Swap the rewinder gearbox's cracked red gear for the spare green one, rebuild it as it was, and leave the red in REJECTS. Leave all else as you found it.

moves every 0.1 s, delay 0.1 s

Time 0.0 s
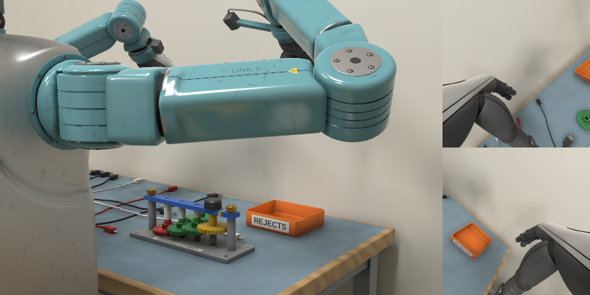C510 R533525501500600501562500578096t515488623i523605624m506606625e537512420 L471536571500600500438500422096t515512623i521394624m504394625e390513573

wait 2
Ri501500500
Ri502500500m501500500
Rm502500500
Rm502500500
hold
Ri501500500
hold
Ri500498501
Rt500505501i500491501m500494500 L492499502
Rt500511501i500486501m500488500 L479499504
Rt500511501i500488500m500488500 L465498507
Rt500513500i500490500m500488500 L456497509
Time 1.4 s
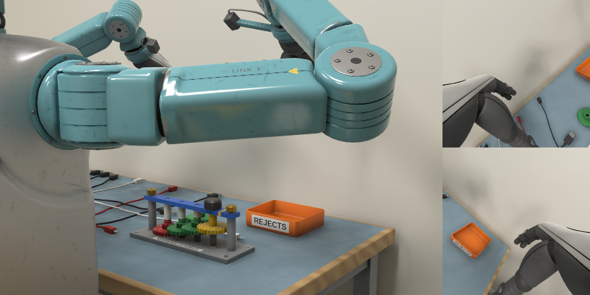C510 R533525501499600501562500578090t515493624i524596626m506600625e537512420 L467536572500600500438500422096t515512623i521394624m504394625e386513574

Rt500512500i500489500m500488500 L450496511
Rt500512500i500489500m500488500 L448497511
Rt500512500i500490500m500488500 L447497511
Rt500509500i500495500m500495500 L447497511e445499494
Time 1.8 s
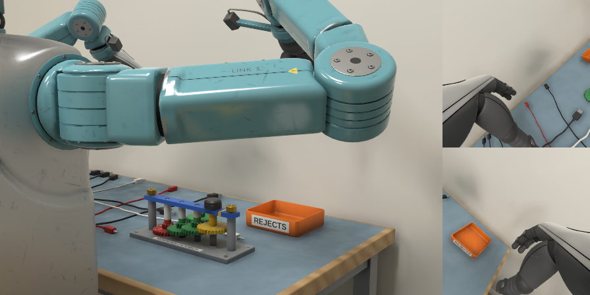C510 R533525501499600501562500578060t515508624i524582626m506585625e537512420 L447534576501600500438500422096t515512623i521394624m504394625e367515576

Rt500503500i500496500m500495500 L449497510
Rt500503500i500498500m500497500 L453496509
Rt500505499i500496499m500496499 L461498508
Rt501522496i499488498m500489497 L469498507
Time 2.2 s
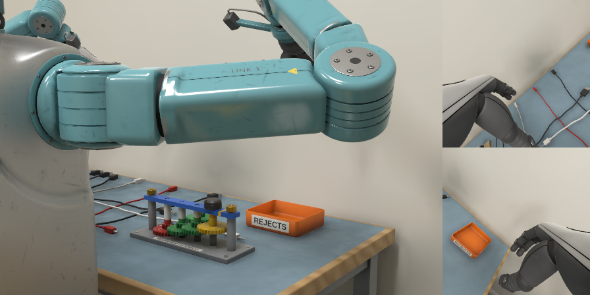C510 R533525501499600501562500578046t515516624i524576626m506577625e537512420 L426533580500600500438500422096t515512623i521394624m504394625e344515573

Rt500505499i500498499m500497499 L480499504
Rt500495501i500504501m500502501
hold
hold
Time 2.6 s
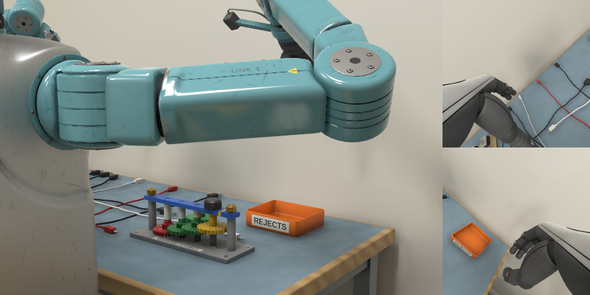C510 R533525501499600501562500578032t515525623i523572625m506572624e537512420 L417532582500600500437500422096t515512623i521394624m504394625e335515569

L500500501
B499501500
B491505500
B477511500
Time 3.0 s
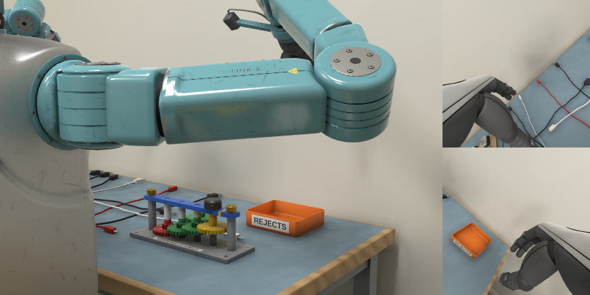C510 R533525501499600501562500578042t515518624i523575626m506575625e537512420 L417532582500600500438500422096t515512623i521394624m504394625e335515569

B464518500
B456522500
B453523500
B456522500
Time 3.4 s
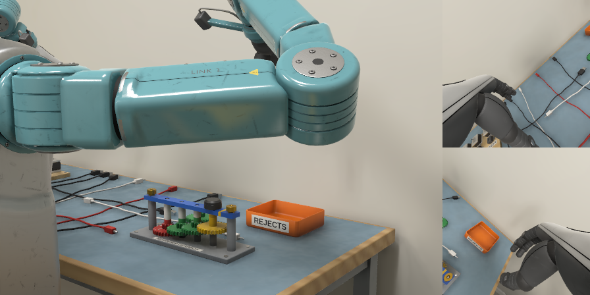C510 R519525494499600501562500578042t515518624i523575626m506575625e523512414 L402532576500600500438500422096t515512623i521394624m504394625e321515562

B465518500
B479511500
hold
hold
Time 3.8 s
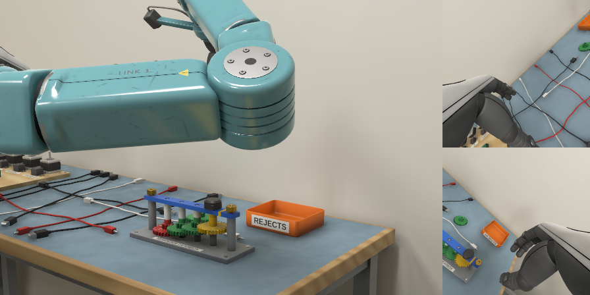C510 R502525487500600501562499578042t515518624i523575626m506575625e507512407 L386532568500600500438500422096t515512623i521394624m504394625e305515555

hold
hold
hold
hold
